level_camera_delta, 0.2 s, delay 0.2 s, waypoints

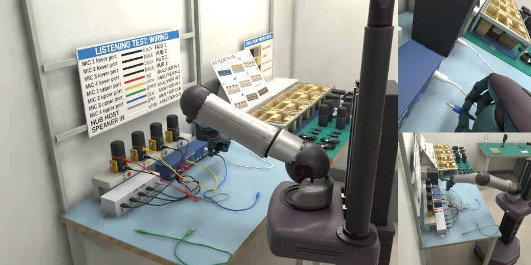R 36 687 1535, -14 99 10, 57 0 82, 0, tips 19 37 105, 19 54 108, 7 45 62, -10 43 56, -22 41 51. Base. Camera 729, -2 35 94, 100 4 0

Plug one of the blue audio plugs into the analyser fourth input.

R472513517501494501500t502515491i503485489m500500500r500500500l501499501 B500500500
